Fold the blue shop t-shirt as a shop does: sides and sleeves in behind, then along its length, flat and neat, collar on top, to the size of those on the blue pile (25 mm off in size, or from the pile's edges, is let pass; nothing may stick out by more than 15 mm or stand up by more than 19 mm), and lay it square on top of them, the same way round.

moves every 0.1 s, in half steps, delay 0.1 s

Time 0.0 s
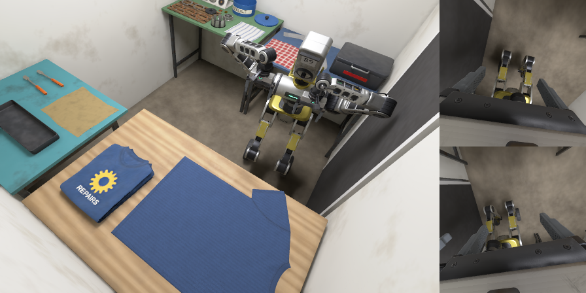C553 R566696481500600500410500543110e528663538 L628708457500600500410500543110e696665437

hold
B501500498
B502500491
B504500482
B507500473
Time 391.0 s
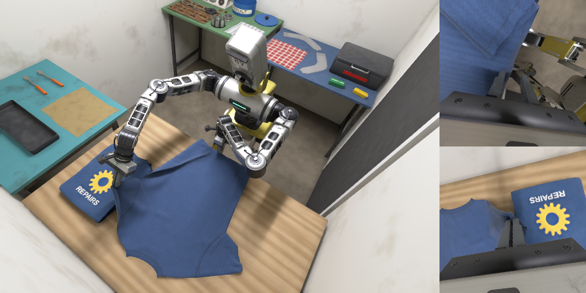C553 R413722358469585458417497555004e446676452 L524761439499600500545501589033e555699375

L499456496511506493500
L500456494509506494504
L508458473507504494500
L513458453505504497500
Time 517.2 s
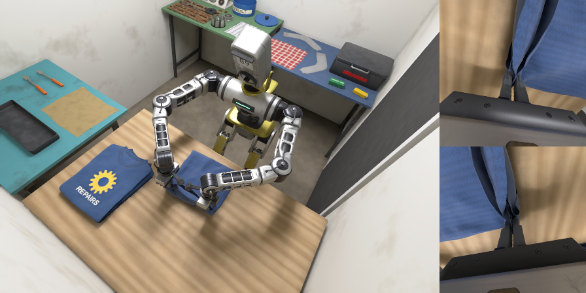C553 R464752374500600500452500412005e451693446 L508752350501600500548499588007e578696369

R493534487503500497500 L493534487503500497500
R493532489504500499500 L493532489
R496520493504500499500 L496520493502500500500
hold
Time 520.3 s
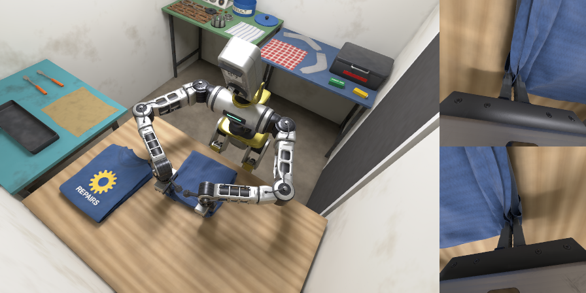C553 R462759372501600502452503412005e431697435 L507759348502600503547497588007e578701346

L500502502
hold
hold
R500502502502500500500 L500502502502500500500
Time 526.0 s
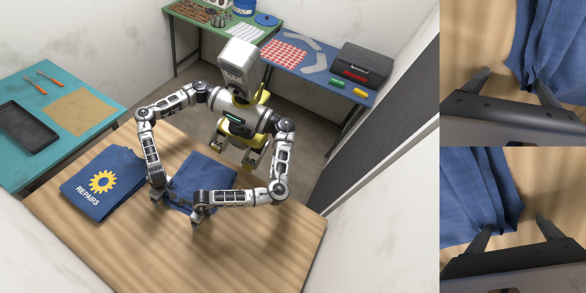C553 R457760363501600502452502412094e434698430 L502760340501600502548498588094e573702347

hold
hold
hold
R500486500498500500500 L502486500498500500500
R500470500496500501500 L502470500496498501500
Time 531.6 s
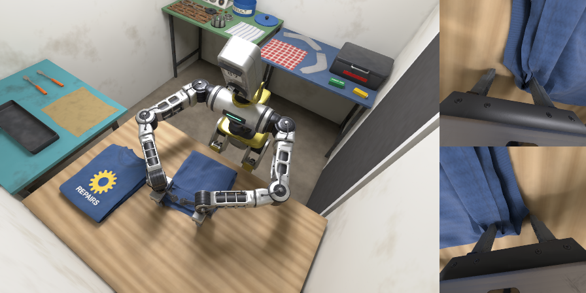C553 R459762364503600507455507411072e436700428 L505762342503600506544493589072e575704347

R500504502505500497496 L500506502505500497496
R503504503511500493490 L501508504511502493490
R503504505509500494500 L503506505509502496500
R503502505505500497492 L503504505504500499492
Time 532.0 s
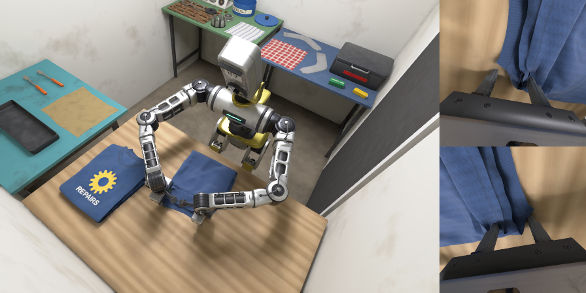C553 R459763364506599512455513412062e437701427 L505763343506599512545487589062e573705348

R504502507 L504504507503500497500
R503502505504500499490 L504502507503500497493
R504500507504500499490 L506502509505500497500
R504500507503500497494 L506502507505500497493
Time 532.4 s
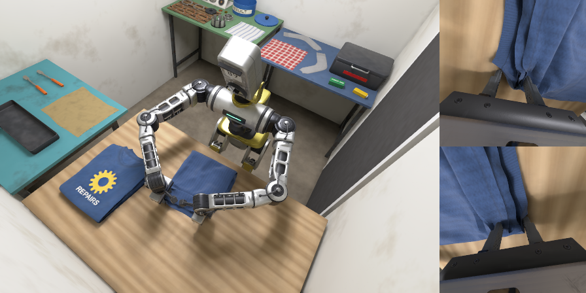C553 R460763366507599515455517412044e437701427 L506763344507599515544484588047e573705348

R502502508505500497500 L504504507505500497500
R503502505507500496494 L504502507505500497490
R505502505507498496500 L504504509507502496490
R504502507507500496493 L504502507507502496497
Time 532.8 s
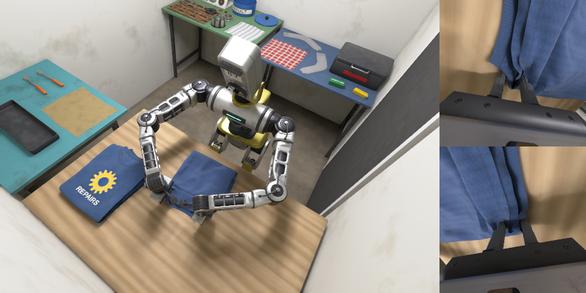C553 R461763367510598520457522413032e438702426 L507763346510598520544478587030e572706348

R502500508509500496500 L504502509509500496500
R503500505509500496496 L502502510511500495493
R503502505511500495500 L502502508513500493500
R503502505511500493496 L503502505513500493497
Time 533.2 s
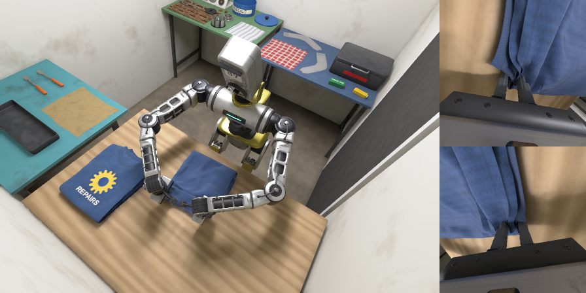C553 R462763368513596525457529414022e439702425 L507763347513596526543471585020e571706348

R501502506513500493500 L504502507513500493500
R501502506513500495496 L504504507515500492497
R501502506515500494500 L503504505515500492500
R503502503515500492497 L503504505515500492496
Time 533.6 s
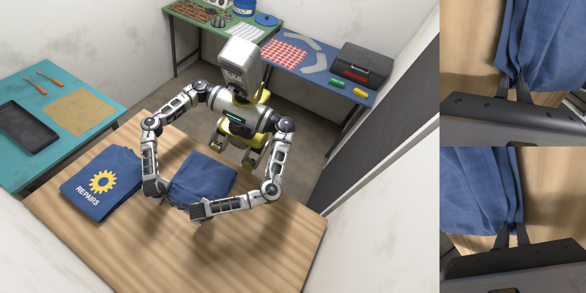C553 R462762370517592535459539418015e442703422 L507762348517592535541461582015e567707350

R503502503515500492500 L504504507518500489500
R503502503516500490493 L504504507518500489494
R503502503511500493493 L503504505513500493494
L500502502
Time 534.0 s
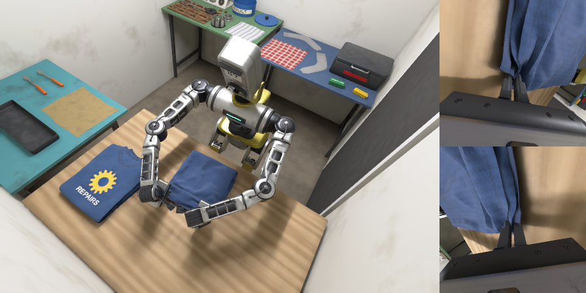C553 R462762370523586545462551423007e448704417 L508762349523585547538448576006e561708352

R500504502
L500504502
hold
hold
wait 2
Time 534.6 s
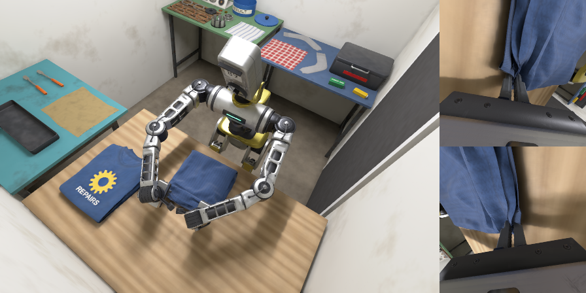C553 R462762371523586545462551423007e448704417 L508762349523585547538448576006e561708352

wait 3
R500498500495500503500 L500496502495500503500
R500490502491498506500 L500488502489500507500
R500486502487498507500 L502482500485500508500
R500484500487500507500 L500482500487498507500
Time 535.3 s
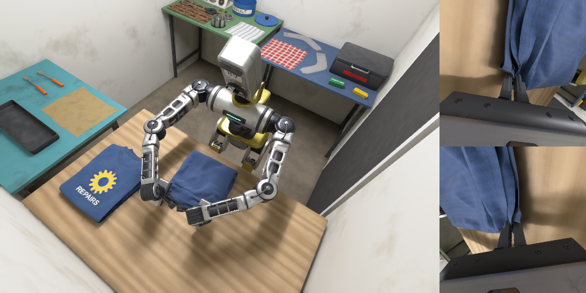C553 R463761371520589542461547420006e446703419 L508761349521588542540453579006e564708351

R500482502489500507500 L500482500487498507500
R502482501487498507500e478480520 L500480500487498507500e522480488
R501478504485500508500 L500478502485500508500
R501474504485500506500 L500474502485500508500
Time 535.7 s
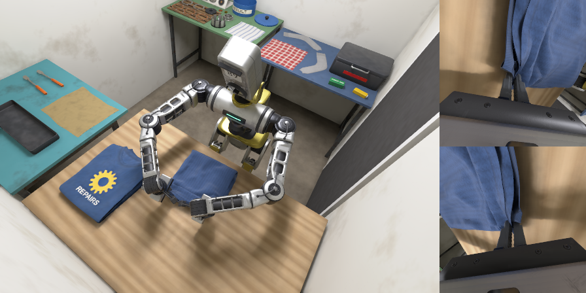C553 R463757371515593533459536416006e441700423 L508757349516593533541464584006e569705349

R500474502485500506500 L500474502485500508500
R500472502484500508500 L500472502484500508500
R501472504484502510500 L501472504484500508500
R501472504484502508500 L501472504484502508500
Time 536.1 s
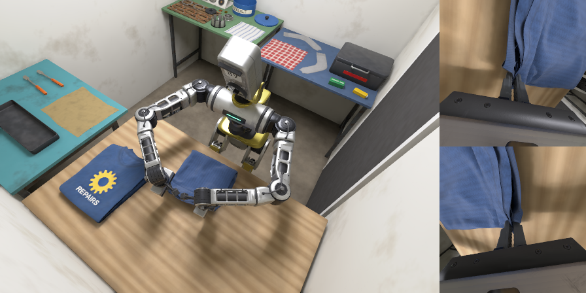C553 R463751372510597521458523413006e435697428 L508751350510597521543477587006e574701347

R501474504484500508500 L500474502484502508500
R503474503485500508500 L500472502484500508500
R501472504485500508500 L502472501485500508500
R501472504484500508500 L502472501485500508500
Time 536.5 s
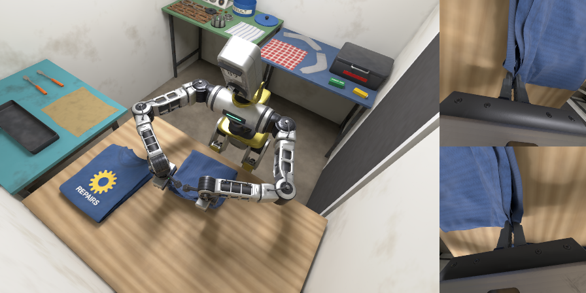C553 R463745373504599509456510411006e432694433 L509745351504600508544491589006e578698346

R501472504485500508500 L501472504485500508500
R503468505487500507500e490478519 L501470506485500508500
R503468505487500507500 L503468505487500507500e510476498
R504468507487502507500 L503468505487502507500e510474498
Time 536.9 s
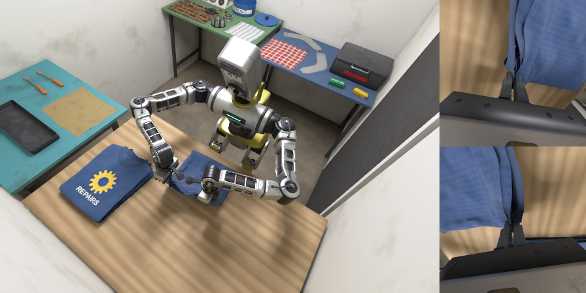C553 R464738374499600498456497410006e429690437 L509739352499600497544503590006e580695345

R503468505487502507500 L503468505487502507500e510482498
R504470507487500507500 L503470505487500505500e506488499
R504468507487500507500e494490516 L503468505487500505500e506480499
R503468505487500507500 L504468507487500507500
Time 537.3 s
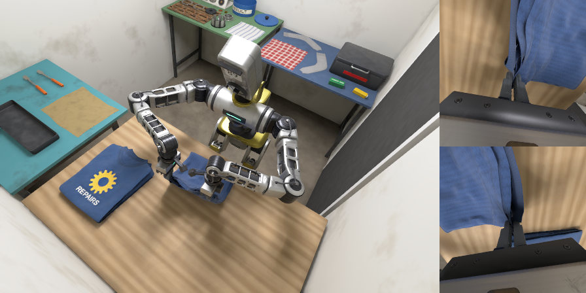C553 R465731375494599488455486412006e427685440 L510731353494599488545514588006e582690345

R503468505487500507500 L503468505487500507500
R503466505487500507500 L503466505487500507500
R502468508485500508500 L503468505485500508500
R504470507485500508500 L503468505485502508500
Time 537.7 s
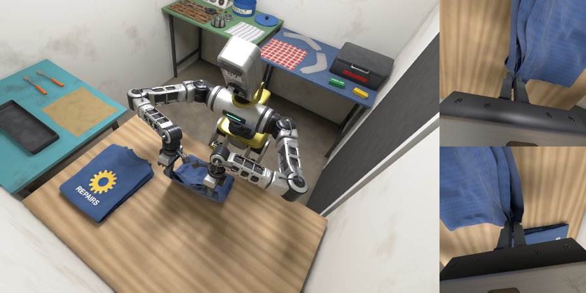C553 R465724377488597478456475414006e426683443 L510724354489597478544525586006e584686345

R503468505485500508500 L501468506485502508500
R503468505485500508500 L501468506485500508500
R504468507485502508500 L503468505485500508500
R502468508485502508500 L503468505485500508500e507466504
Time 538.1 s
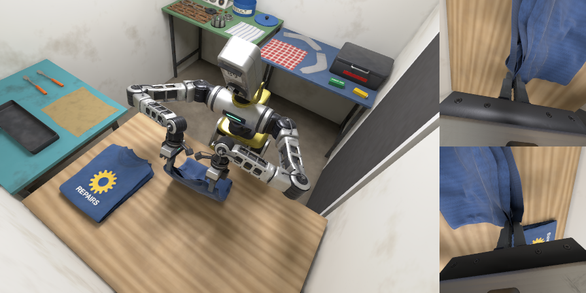C553 R466718378483593467458463417006e425680446 L511717355483593467542537583006e585682345

R503468505485500508500 L503468505485500508500e512458505
R503468505485500508500 L503468505485500508500e508464506
R503468505485500508500 L503470505485500508500
R504470507487500507500 L503470505487500507500
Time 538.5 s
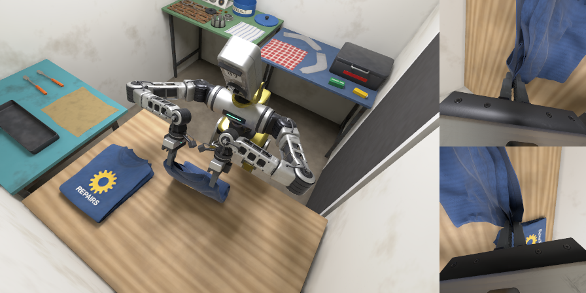C553 R467710379478588457460452422006e425677449 L512710357478588457540548578006e586675346

R501482504493500506500 L501480504491502504500
hold
R500500500
hold
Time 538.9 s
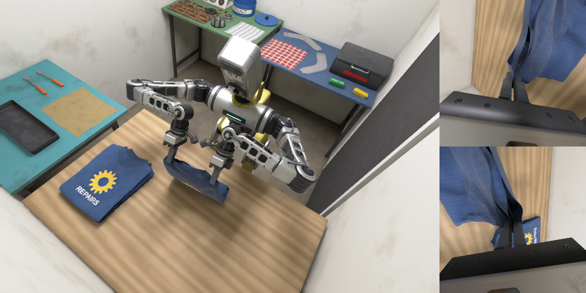C553 R467707380475585453461447424006e425675450 L512707357475584452539554575006e587673347

R500500500498500500500
hold
hold
hold
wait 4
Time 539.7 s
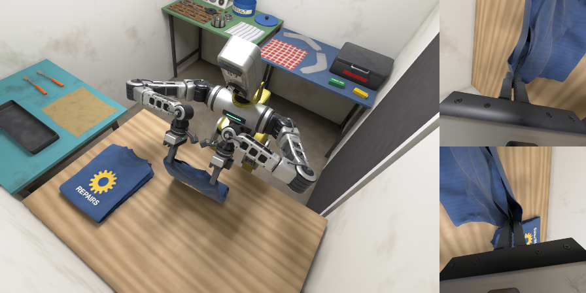C553 R467707380475585453461447425006e425676450 L512707357475585453539553575006e586673347

R500494500 L500494500
R500480500e500478502 L500480500e500480500
R500464500e500460502 L500464500e500462500
R500452502e500452500 L500452502e500452500
R500446502e502452500 L500446502e500450502
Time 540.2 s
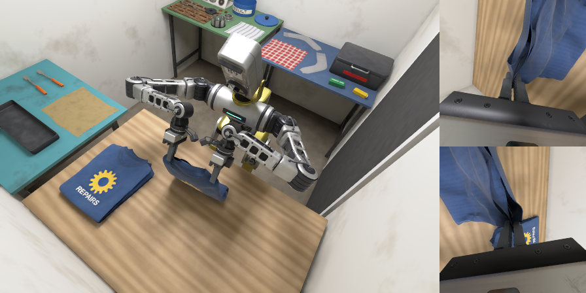C553 R467702380475585453461447425006e425668450 L512701357475585453539553575006e586666347

R500452500e502456500 L500452500e500456502
R500460498e500462500 L500462500e500464500
R500464500e500464498 L500464500e500464500
R500462500e500462500 L500462500e500462500
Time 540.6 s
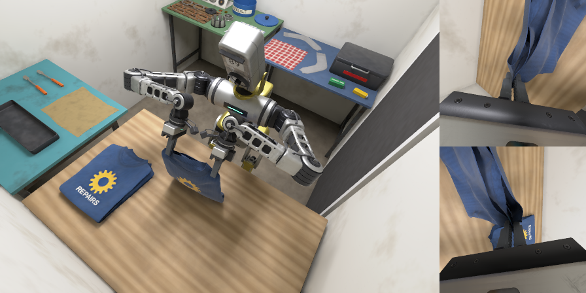C553 R467692380475585453461447425006e425660450 L512692357475585453539553575006e586657347

R500464500e500462500 L500464500e500462500
R500472500e498466500 L500472500e500466498
R500486500e498478500 L500486500e500480498
hold
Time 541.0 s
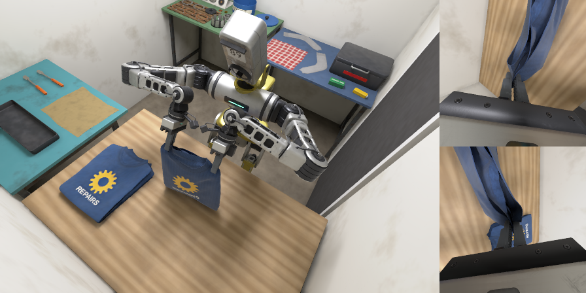C553 R467685380475584452462447425006e425653450 L512685357475585453539553575006e586650347

hold
hold
hold
hold
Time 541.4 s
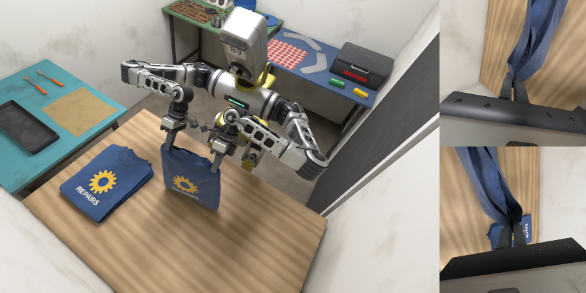C553 R467685380475585453461447425006e425653450 L512685357475585453539553575006e586650347

hold
hold
hold
hold
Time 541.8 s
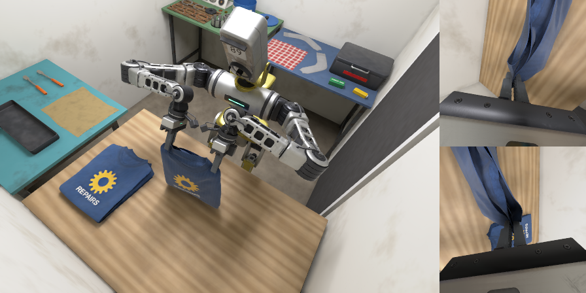C553 R467685380475585453461447425006e425653450 L512685357475585453539553575006e586650347

hold
hold
hold
hold
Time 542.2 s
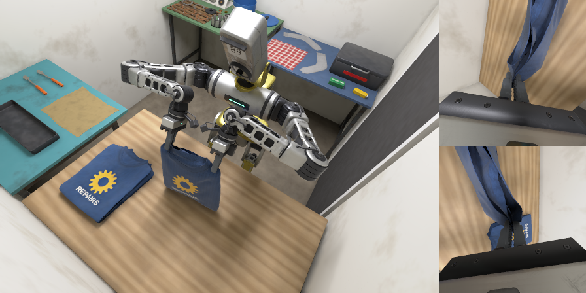C553 R467685380475585453461447425006e425653450 L512685357475585453539553575006e586650347

hold
hold
hold
hold
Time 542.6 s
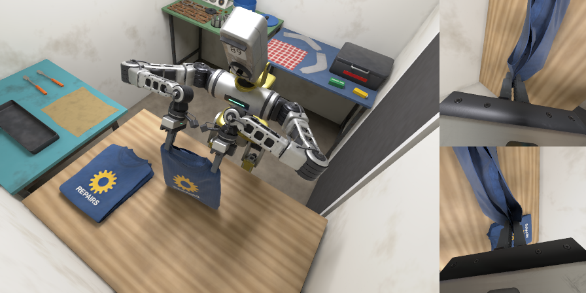C553 R467685380475585453461447425006e425653450 L512685357475585453539553575006e586650347

hold
R503498503498504500500 L500498498498502500500
R504498507498506500500 L499498496499504502500
R506498509498506500500 L499498496499506502500
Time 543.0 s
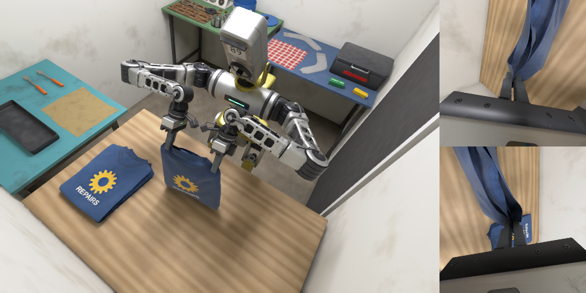C553 R467685380475584452461446425006e425652450 L512685357475584452540554574006e586650347

R506498507497508503500 L500498498496506501500
R506496507497508503500 L500498498496506501500
R504498507498506500500 L499498496497508503500
R506498507498506500500 L499498496497508503500
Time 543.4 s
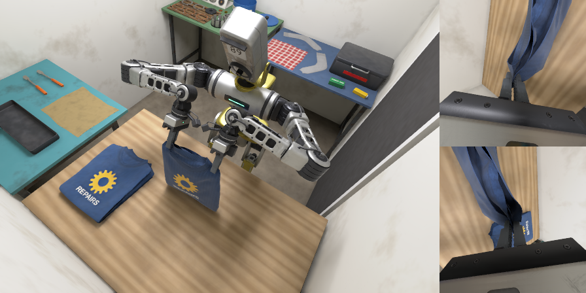C553 R468684382471583452457444429006e426651449 L511684357472583452542556572006e588651347

R506498507497506503500 L499498496499506502500
R503498505 L500498498
R500498502500502500500
R498500500
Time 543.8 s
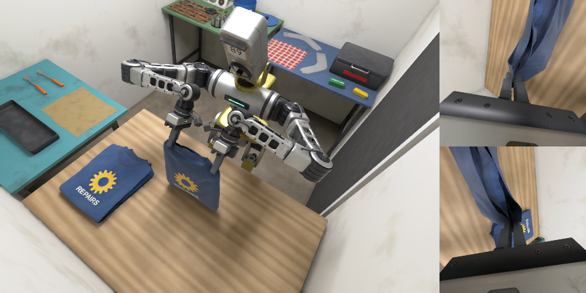C553 R469684383469582452456443431006e426651448 L511684356469582452544557569006e590651347

hold
R500500500
hold
R500500498 L500500498 B499500500
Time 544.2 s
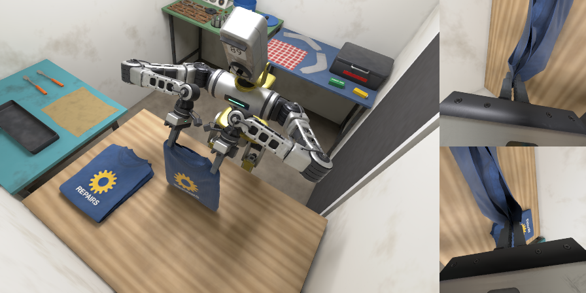C553 R469684384469582452455443431006e426651448 L511684356469582452544557569006e590651347

R499500496 L497500497
R497498497 L497500497 B497500500
R496498493 L497500495 B496500499
R496500493 L496498493 B495500499
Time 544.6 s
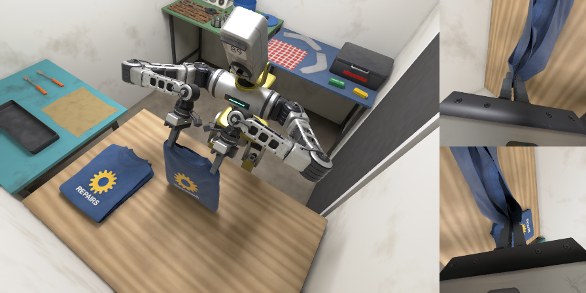C553 R469684383469582453455443431006e427651448 L511684356469582452544557569006e590651347

R496500491 L496498491 B495500499
R493500489 L495500487 B494500499
R493500487 L495500487 B493500499
R492500485 L494500485 B492500499
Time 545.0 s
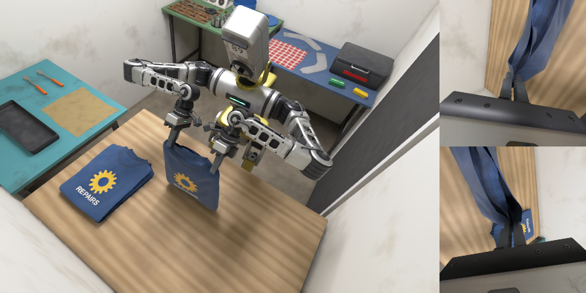C553 R469684383469582453454443431006e428651450 L511684356468582453545557569006e591652349

R492498484 L492500484 B491500499
R491498482 L491500482 B490500499
R491500482498498500500 L489498482498500500500 B489500499
R489500480 L489498482 B489500499
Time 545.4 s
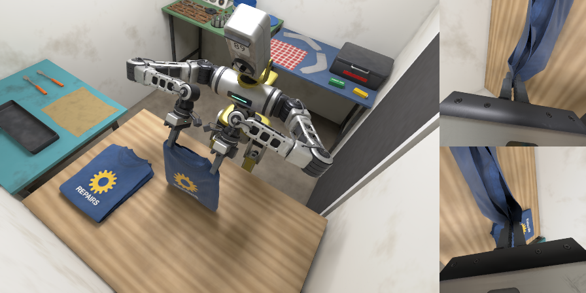C553 R469684383469582452455443431006e431652454 L511684356468582452545557569006e593653353

R486498479 L489498480 B488500498
R488498476 L488500478500498500500 B487500498
R488500476 L488500476 B486500498
R488500476 L488498476 B486500499
